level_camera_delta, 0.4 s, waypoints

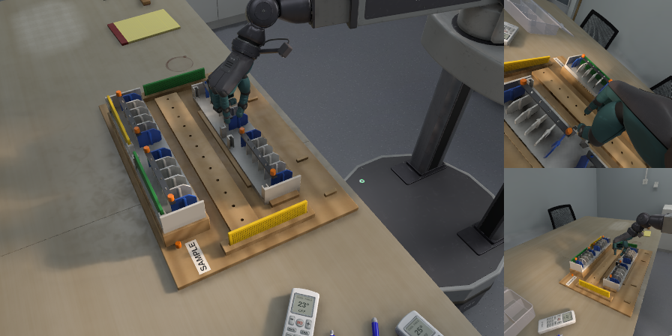R -50 646 775, 4 99 -10, -75 -4 -66, 6, tips 15 30 122, 15 66 123, 6 36 87, -8 31 78, -18 32 70. Base. Camera 774, -1 73 69, 100 1 0

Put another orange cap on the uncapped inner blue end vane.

R472478426524511513500t500500500i500501500m500500500r500500500l500500500
